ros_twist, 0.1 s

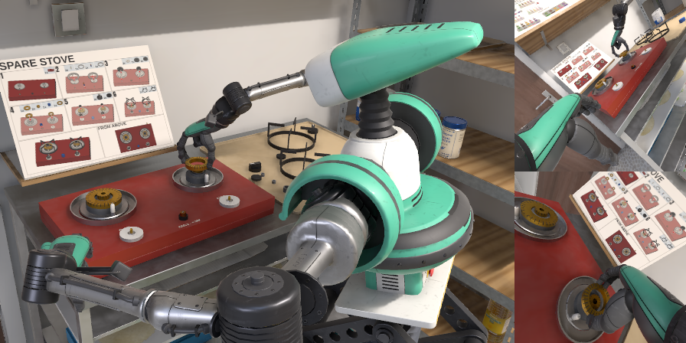R 565 -140 123, 2 -4 -100, 100 4 2, 58, tips 15 10 124, 24 83 126, 6 83 125, -10 42 56, -22 42 51. L 479 382 120, 23 -32 -92, -52 76 -39, 90, tips 15 6 125, 21 -99 126, 4 -99 125, -12 -100 122, -28 -99 104. Base. Camera -115 938 729, 38 -81 -44, -89 -44 5

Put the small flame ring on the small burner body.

right_twist: {linear: {x: -0.002, y: -0.004, z: -0.026}, angular: {x: 0.03, y: 0.02, z: 0.00}}
right_gripper: {position: 0.043}
right_thumb: {thumb_x: 0.000, thumb_y: 0.000, thumb_z: 0.000}
right_index: {index_x: 0.000, index_y: 0.000, index_z: 0.000}
right_middle: {middle_x: 0.000, middle_y: 0.000, middle_z: 0.000}
right_ring: {ring_x: 0.000, ring_y: 0.000, ring_z: 0.000}
right_little: {little_x: 0.000, little_y: 0.000, little_z: 0.000}
left_twist: {linear: {x: 0.000, y: 0.000, z: 0.000}, angular: {x: 0.00, y: 0.00, z: 0.00}}
left_gripper: {position: 0.090}
left_thumb: {thumb_x: 0.000, thumb_y: 0.000, thumb_z: 0.000}
left_index: {index_x: 0.000, index_y: 0.000, index_z: 0.000}
left_middle: {middle_x: 0.000, middle_y: 0.000, middle_z: 0.000}
left_ring: {ring_x: 0.000, ring_y: 0.000, ring_z: 0.000}
left_little: {little_x: 0.000, little_y: 0.000, little_z: 0.000}
cmd_vel: {linear: {x: 0.000, y: 0.000}, angular: {z: 0.00}}
